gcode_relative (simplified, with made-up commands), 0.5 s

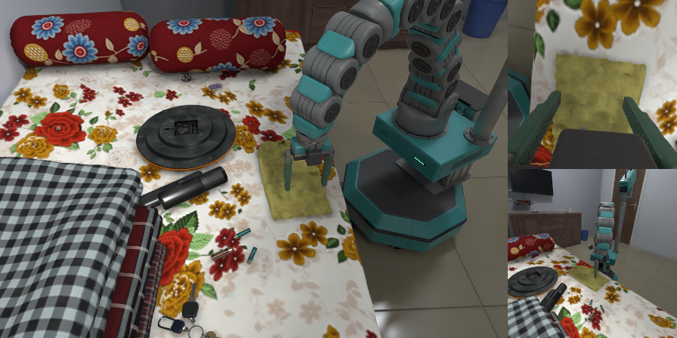R 609 130 75, 0 0 -100, 94 -34 0, 80. Camera 1035 641 771, -35 -62 -70, -87 49 -1

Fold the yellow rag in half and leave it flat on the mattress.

G91 G1 X1.3 Y5.4 Z-0.4 A0.0 B0.1 C-2.6 S79.6
